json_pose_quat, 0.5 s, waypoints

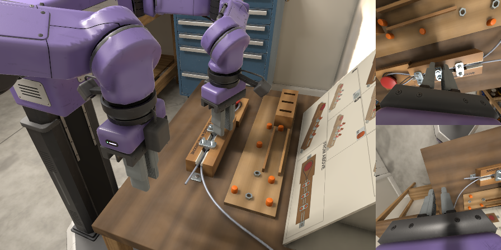R 418 -277 142, -1 0 -100, 1 100 0, 18. L 457 -9 60, 0 0 -100, -38 -92 0, 20. Base. Camera 623 -520 472, -36 71 -60, 91 42 -5
{"right": {"position": [0.418, -0.277, 0.142], "rotation": [0.003, -0.006, -1.000, 0.000], "gripper": 0.018}, "left": {"position": [0.457, -0.009, 0.060], "rotation": [0.002, -0.981, 0.196, 0.000], "gripper": 0.020}, "base": [0.000, 0.000, 0.000]}

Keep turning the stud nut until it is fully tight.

{"right": {"position": [0.418, -0.277, 0.143]}, "left": {"position": [0.455, 0.002, 0.060], "rotation": [0.001, -0.909, -0.416, 0.000]}}
